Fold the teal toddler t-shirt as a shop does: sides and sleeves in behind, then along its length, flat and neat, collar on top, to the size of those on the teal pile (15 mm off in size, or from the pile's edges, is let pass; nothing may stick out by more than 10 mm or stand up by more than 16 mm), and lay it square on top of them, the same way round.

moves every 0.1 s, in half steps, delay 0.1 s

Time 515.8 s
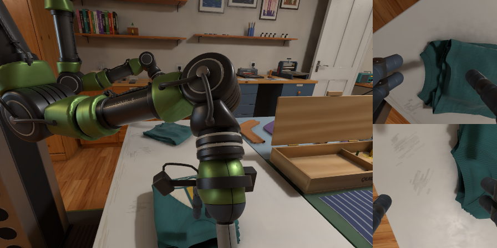C522 R510566300499600500486500599104t500439646i512560647m488560647e427528343 L469567469498600497590501457073t500546646i512455647m488455647e373535460

R505514452498496498500
R504518466498496498500
R503522476500496500500
R501524486500496500500
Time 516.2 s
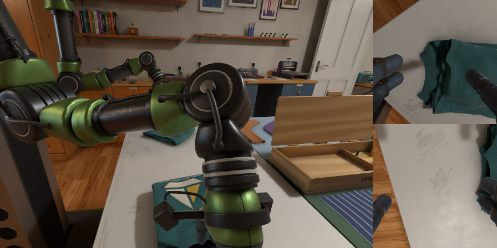C522 R512569292500600500483500599104t500439646i512560647m488560647e429527339 L469567469498600497590501457073t500546646i512455647m488455647e373535460

R500526492
R500526496498498498500
R498526498498498500500
R498524500
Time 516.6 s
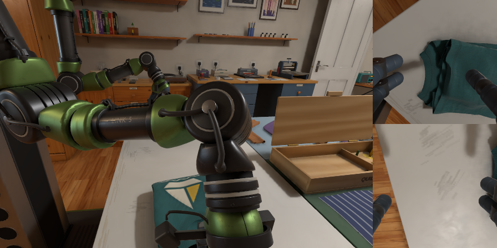C522 R512574290500600500482500598104t500439646i512560647m488560647e429527339 L469567469498600497590501457073t500546646i512455647m488455647e373535460

R498524500500498500500
R498526500
R498530500
R498530502
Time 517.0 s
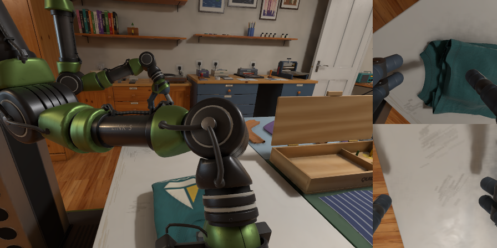C522 R512579290499600499481500598104t500439646i512560647m488560647e429527339 L469567469498600497590501457073t500546646i512455647m488455647e373535460

R498526502
R496516504
R496506506
R496500508
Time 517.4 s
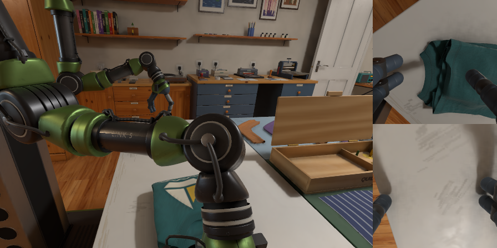C522 R512583290500600499481500598104t500439646i512560647m488560647e428527339 L469567469498600497590501457073t500546646i512455647m488455647e373535460

R497498510
R495498510
R493498510
R490498509
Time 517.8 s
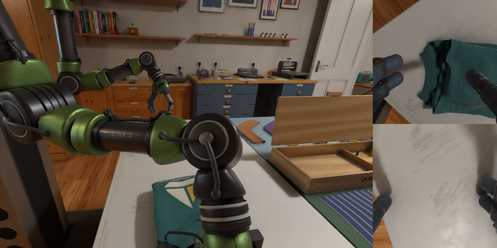C522 R512583292500600499481501598104t500439646i512560647m488560647e428528340 L469567469498600497590501457073t500546646i512455647m488455647e373535460

R488498509
R488498509
R488498509
R490498507
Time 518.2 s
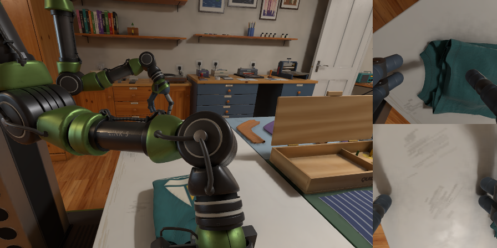C522 R510583293500600499481501598104t500439646i512560647m488560647e426528341 L469567469498600497590501457073t500546646i512455647m488455647e373535460

R492498504m500501500
hold
R496498502
hold
hold
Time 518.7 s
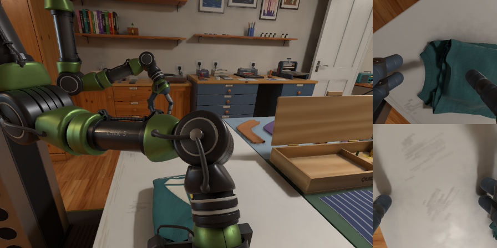C522 R509583294500600499481501598104t500439646i512560647m488560647e425529341 L469567469498600497590501457073t500546646i512455647m488455647e373535460

R500494496
R500488492
R501476488
R499462486
R499446490
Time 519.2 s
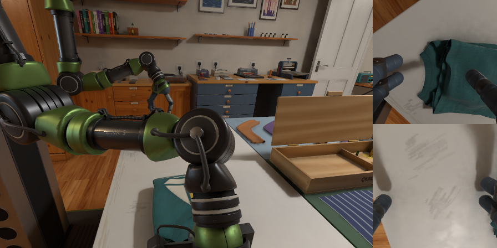C522 R509582293500600499481500598104t500439646i512560647m488560647e425529341 L469567469498600497590501457073t500546646i512455647m488455647e373535460

R500438496
R498448502500498500500
R496464504500496500500
R494478506500494500500t500504500i500497500m500497500
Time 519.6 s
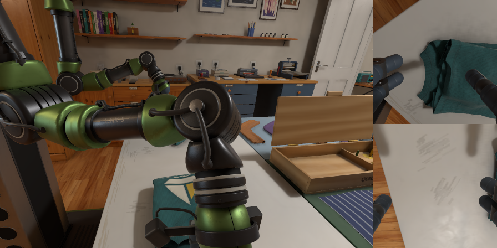C522 R509572291500600499480501598104t500439646i512560647m488560647e426528340 L469567469498600497590501457073t500546646i512455647m488455647e373535460

R495482510500494498500t500501500i500499500m500499500
R493482516500492498500t500503500i500498500m500498500
R491480521500492498500t500500499i500500499
R490480527500492500500t500499500m500500499
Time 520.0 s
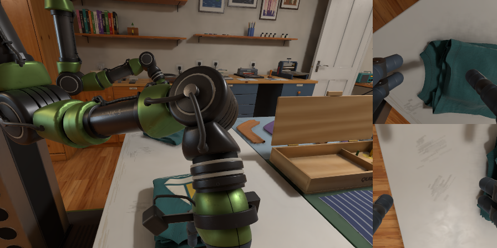C522 R509569293501600499477501597101t500441646i512559647m488559647e425529341 L469567469498600497590501457073t500546646i512455647m488455647e373535460

R486480533500492500500t500499500m500500499
R484480539500490498500m500501500
R481480545500490498500i500499501m500500501
R477482551500490498500
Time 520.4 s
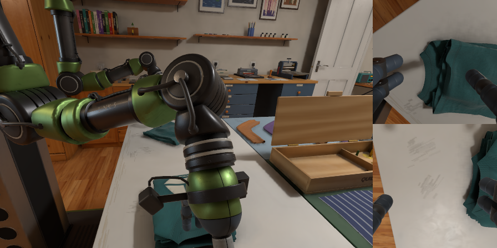C522 R507566298501600499472501596101t500441646i512559646m488558646e422530343 L469567469498600497590501457073t500546646i512455647m488455647e373535460

R477482559500490500500m500499500
R474484568498490500500t500504500i500496500m500496500
R472484576500488500500t500502500i500499500m500498500
R467484582500488498500t500503500i500498500m500498500
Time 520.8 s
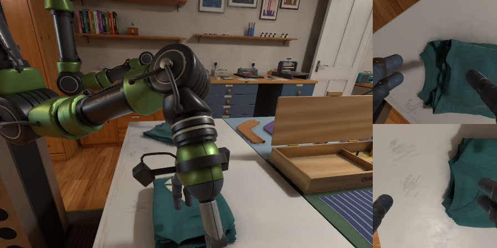C522 R503563308502600499466502594099t500441646i512557647m488557647e416532346 L469567469498600497590501457073t500546646i512455647m488455647e373535460

R465484588500488498500t500501500
R464486596500488498500t500499500i500500499m500500499
R462488602500488498500t500501500i500499500m500499500
R460490607500486500500t500500499i500501500m500501500
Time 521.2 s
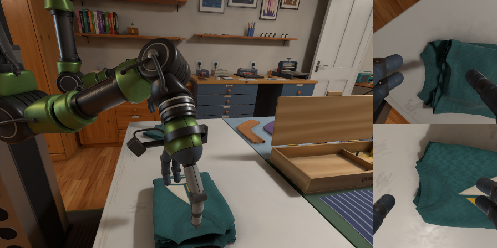C522 R497560323503600498459503591095t500443646i512555647m488556647e408534351 L469567469498600497590501457073t500546646i512455647m488455647e373535460

R458490611500486500500t500501500i500499500m500499500
R457492615500486500500
R455492621502486498500t500502500i500499500m500499500
R455494623502486498500t500501500m500499500
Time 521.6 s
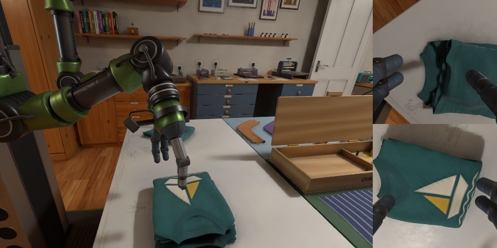C522 R490558342504600498452504587094t500444645i512555646m488555646e399535353 L469567469498600497590501457073t500546646i512455647m488455647e373535460

R455494623502486498500i500499500m500499500
R455498625500486500500
R455498625500486500500t500501500m500499500
R455500625500486500500i500499500m500499500
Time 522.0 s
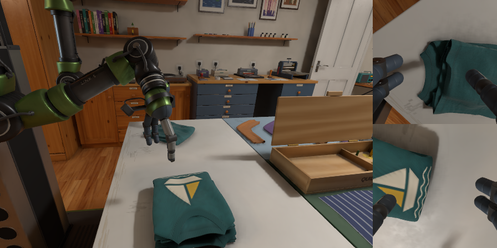C522 R482558364506600498444505583092t500445645i512554646m488554646e394535352 L469567469498600497590501457073t500546646i512455647m488455647e373535460

R457500623502486498500
R459502619502486498500t500501500i500498500m500498500
R461504617502486500500t500501500i500499500m500499500
R463504612500486500500t500505501i500496501m500496501
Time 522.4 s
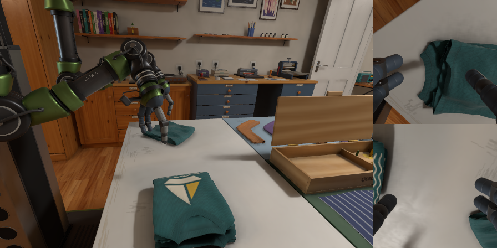C522 R475558385507600498438506578091t500446645i512554646m488554646e395535353 L469567469498600497590501457073t500546646i512455647m488455647e373535460

R464504608500486500500t500501500i500499500m500499500
R464506602500484500500t500504500i500496500m500496500
R468506598502484498500t500500499i500500499m500499500
R469506590502486498500i500499500
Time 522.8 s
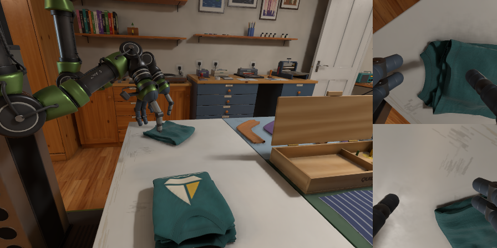C522 R468559404508600497431507572085t500449646i512551647m488551647e398535358 L469567469498600497590501457073t500546646i512455647m488455647e373535460

R471506586502486498500 Lt500501500
R473508578500486500500
R476510572500486500500t500501501i500499500m500499500 L498500498500500498500
R480510563500488500500 L500502498498500498500
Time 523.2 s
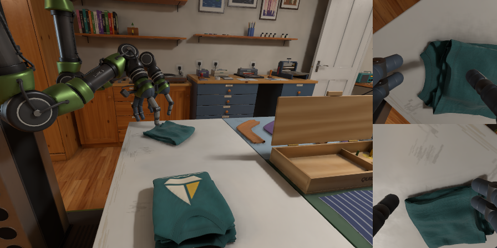C522 R463560420509600498425508566085t500449645i512550647m488550647e401534363 L469567469498600497590501457074t500546646i512455647m488455647e373535460

R481510559502488498500t500502500 L500502498498502496500i500499500m500499500
R483510553502488498500t500501500i500499500m500499500 L500504498
R485512547500486498500 L498504498498502496500t500501500
R486512539500488500500i500499500m500499500 L498504498498502496500i500499500m500499500
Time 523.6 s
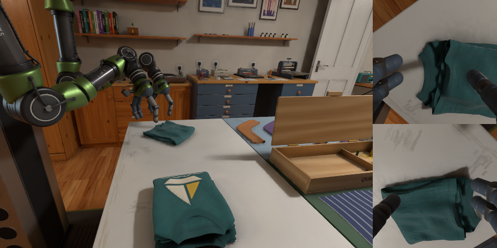C522 R460562431510599499420509560082t500450645i512549646m488550647e402533369 L469568469500600496590499456074t500546646i512455647m488455647e372534460

R488512535500488500500m500499500 L498504500498502496500
R490510531500488500500 L500504498498502496500i500499500m500499500
R492512527500488498500 L500504500498502496500t500501500i500499500m500499500
R493512520500490498500 L500504498498502496500
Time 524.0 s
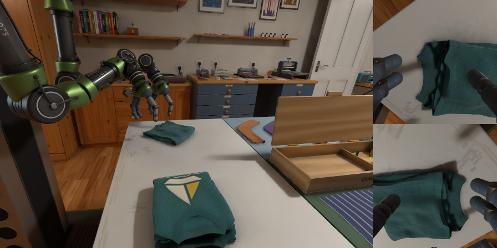C522 R457564438510599499416509554082t500450645i512549646m488549647e402532372 L469569469502600494589496455076t500547646i512454647m488454647e371534460

R493514516500490498500 L500502498498502496500t500502500i500499500m500499500
R493512514500490498500 L500502498498502494500i500499500m500499500
R495512510500490498500 L500504498
R496512508500492500500 L500504498498500496500
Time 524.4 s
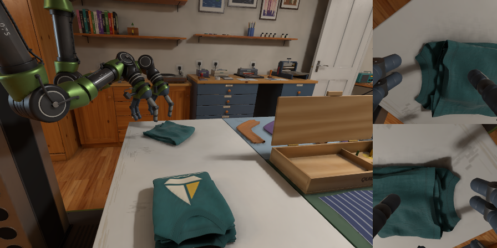C522 R457567441512599499413511548082t500450645i512549646m488549647e402532373 L469570469504600493588493454078t500548646i512453647m488453647e370534459

R498512506502492500500 L500504498496500496500i500499500m500499500
R498512504502492500500
R498510500500492498500 L498504498498502496500
R498510500500494498500 L498502498
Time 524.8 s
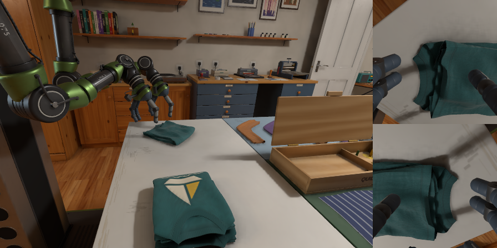C522 R456569443512599500411511544082t500450645i512549646m488549647e402532372 L470571469506599491588490454079t500549646i512453647m488453647e369534459

R498510498500494498500 L498502498
hold
R498502498
hold
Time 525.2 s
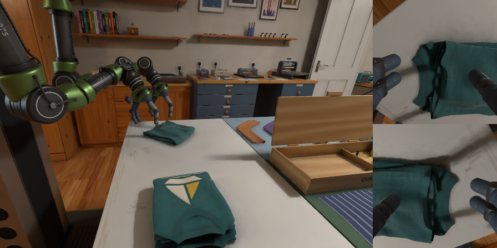C522 R456571443513599500409511540082t500450645i512549646m488549647e401533371 L470571469507599490588489453079t500549646i512453647m488453647e369534459

hold
R502500500t500502500i500498500m500499500 L500500494500502498500i500501500m500501500
R508502500500498500500t500506500i500495500m500495500 L503502490t500495500i500504500m500504500
R512504499t500505500i500495500 L503504486t500497500
R514506497t500505500i500495500m500495500 L505506486t500497500i500505500m500504500
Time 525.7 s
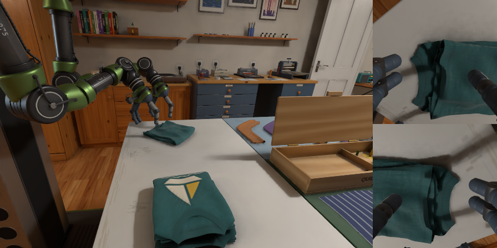C522 R457571443513599500409511540076t500453645i512546646m488547647e401533371 L470572468508599490587488452075t500547646i512454647m488454647e369534459

R514510497500498498500t500505500i500495500m500495500 L505508486498502500500t500496500i500505500m500505500
R512512497t500505500i500495500m500495500 L505512486498504498500i500505500
R510516497500496498500t500505500i500495500m500495500 L503514488t500496500i500505500m500505500
R508518500t500505500i500495500m500495500 L501518488500504498500t500496500i500505500m500505500
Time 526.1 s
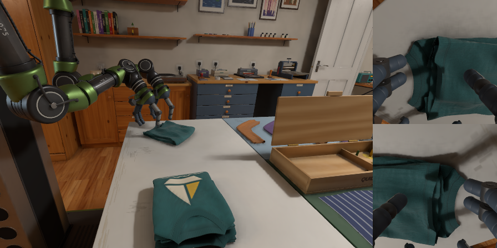C522 R460573443513599500409512539065t500459645i512541646m488541647e402533371 L472573466508599489586488451066t500543646i512460647m488459647e369534459

R506520500500496500500t500505500i500495500m500495500 L501518490t500495500i500505500m500505500
R504520500t500502500i500499500m500499500 L502520492m500504500
R504522498500496500500t500506499i500496500m500496500 L500522494500502500500t500499499i500501499m500501499
R502522498t500501500i500498500m500498500 L500522496500504498500t500494498i500505499m500505499
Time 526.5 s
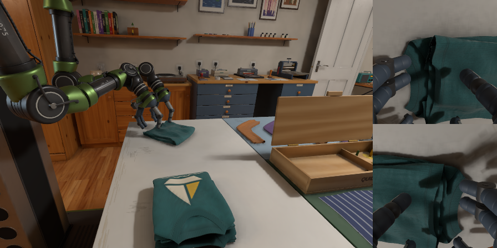C522 R461577443513599500408512537056t500464646i512536646m488537647e402533371 L472577464508599489586487450056t500538646i512465647m488464647e369534459

R500522498500496498500t500504500i500496500m500496500 L500520498t500497500i500502500m500502500
R498520498t500498500i500499500m500499500 L498518498t500494500i500505500m500505500
R498516498 L498516498500502500500t500501500i500498500m500499500
R500512498t500498500i500501500 L498512498t500501500i500498500
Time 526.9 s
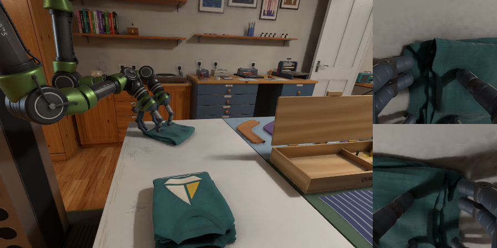C522 R461581443514599500407513535051t500466645i512534646m488534647e402533370 L472581464509599489585487449048t500533645i512468646m488468646e368534459

R500508498 L500508498
hold
Lt500501500
R498498498500498500500
hold
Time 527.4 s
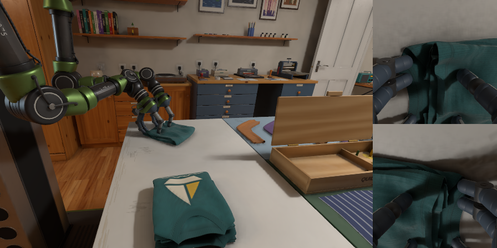C522 R461582443514599501407513535053t500464645i512534646m488534647e402533370 L472582464509599489584487448052t500535645i512466646m488466646e369534459

hold
R498500500
R500502500 L498502498
R500504500
R500506498 L498504498
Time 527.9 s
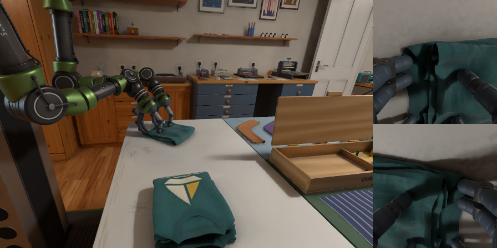C522 R461582443514599501407513534053t500464645i512534646m488534647e402533370 L472582464509599489584487448052t500535645i512466646m488466646e369534459

R500508498
R500506498
L500504498i500499501
R500504498m500501500 Li500498501
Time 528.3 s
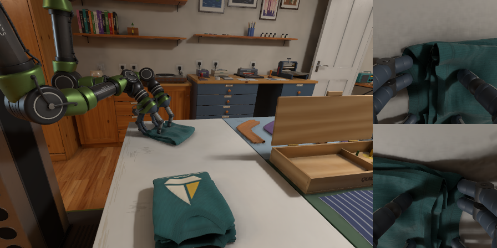C522 R461583443514599501407512534052t500464645i512534646m488534647e402533370 L472583464509599489584487448052t500535645i512467646m488466646e369534459

Ri500501501
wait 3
R500506498t500500501i500501502
hold
Li500498502
Lt500500501i500497502
hold
hold
Ri500502501
Rt500500499 Li500497501
R500506498500500500500
R500506498500500502500 L500506498500502502500t500501499
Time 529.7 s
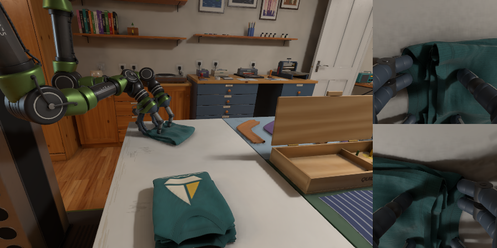C522 R461583443513599501407512534052t500465646i512534647m488534646e402533370 L472582464509599489585487448052t500535646i512466647m488466646e369534459

L500506498500502504500
R500506498502502504500i500500501m500499500 L500506498502500504500t500499499i500499500
Rt500504500i500497500m500497500 L498504500t500495499i500504499m500503500
R498506498500500500500t500508499i500494499m500494499 L496504500t500491499i500507499m500506500
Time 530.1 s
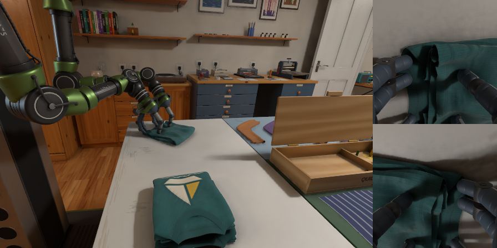C522 R461583443511599501407510534052t500464645i512534647m488534646e402533370 L472583464507599490584489447052t500535645i512466647m488466646e370534460

R496504500t500513497i500489498m500490498 L494504502498500500500t500487498i500510499m500509499
R494504500t500515497i500487498m500488498 Lt500485497i500512498m500511498
R492504500500500498500t500513497i500489498m500490498 L494502502498500498500t500488497i500510498m500510498
R492504500t500507499i500494499m500494499 L494502500t500494499i500506499m500506499
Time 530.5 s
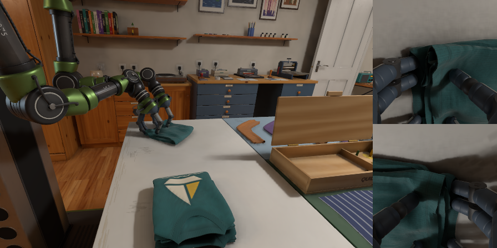C522 R461583443511599501407510534033t500475643i512525645m488525645e402533370 L472583464506599490585490448031t500523643i512475645m488474645e370534460

R494504500500500498500t500502501m500497501 L494502500t500499501i500502501m500502501
Rt500499502i500500501m500500501 L496502500t500502502
Rt500499502 Lt500502502i500500501m500499501
Rt500499501m500501501 Li500499501
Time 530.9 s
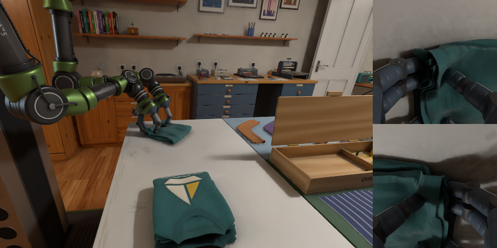C522 R460584444512599501407511534023t500480643i512519644m488520645e402533370 L471583465507599490584488448022t500519643i512480645m488479645e369534459

R498504498t500498501i500501501
Rm500501501 Lt500502501m500499501
Rm500501501
Rt500499501i500500501 Lt500501501i500499501
R498504498500500498500t500504500i500497500m500497500 L498504498498500498500t500496499i500502500m500504499
Rt500509497i500493498m500493498 Lt500492498i500506499m500507498
R498504498498500496500t500512496i500491497m500491497 L498504498498500496500t500489496i500509498m500510497
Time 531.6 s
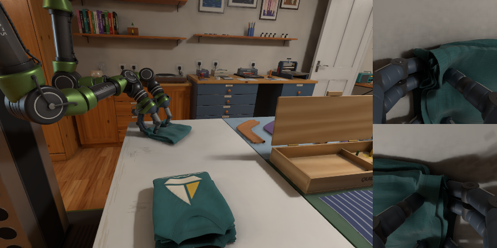C522 R460583444513599501407512534023t500479644i512519646m488520646e402533370 L471583465508599489584488448022t500519644i512481645m488479646e368534459

Ri500492498m500492498 L498502500498500496500t500490497i500508498
R498502498498500496500t500508498i500494499m500494499 L498502500498500496500t500491497i500507498m500506498
R498504498498500496500t500506499i500495499m500495499 L498502500498500496500i500506498m500505499
R498504498498500496500t500506499i500495499m500495499 L498502500498500496500t500493498i500506499
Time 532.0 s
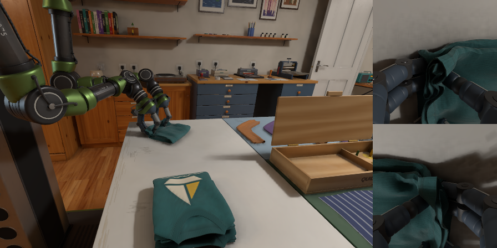C522 R460584443515599500407514534009t500487642i512513644m488513644e401533370 L471584465510599488584485448009t500512642i512486644m488487644e367534459

R498504498498500496500t500507499i500494499m500494499
Rt500507498 L498502500498500498500t500493498i500506499m500504499
Rt500508497i500494498m500494498 Li500507498m500505499
Ri500493498m500493498 Lt500492497
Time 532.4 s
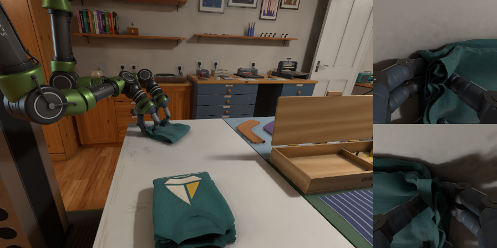C522 R460583444517598499407517534007t500488643i512511645m488512645e401533370 L471583465512598487584483448007t500512643i512487645m488488644e367534458

Rt500508497 Lm500505499
Li500507498
Lt500492497
Rt500508497
hold
Lt500491497
Lm500505498
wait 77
R500496498 L500496498
R500488498 L500488498500500502500
R502478498502502502500i500493498 L502478498
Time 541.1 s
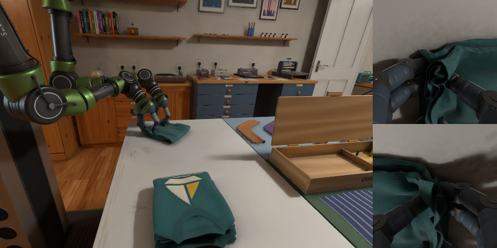C522 R460583444517598499407517534005t500489643i512510645m488511645e401533370 L471583465512598486584483448006t500511643i512488645m488489644e366534458

R502472496m500494498 L502472500502500504500i500507498
R502470496504500502500 L502468498
R502470496502500502500t500508497m500494498 L504468498m500506499
R504468496502500502500 L506466496500500504500i500508497m500506498
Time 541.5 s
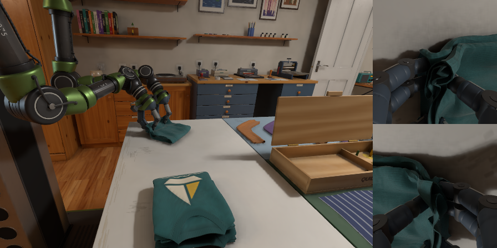C522 R461579443516599500407515534004t500489643i512510645m488510645e401533370 L472579465510599487584485448005t500511643i512488645m488489644e368534459

R506466496502500502500 L508466496
R510464495502500502500i500493497m500493498 L510464495500500504500t500491497
R512464495502500502500 L512466495500500504500
R514464495502500504500 L514464495500500504500
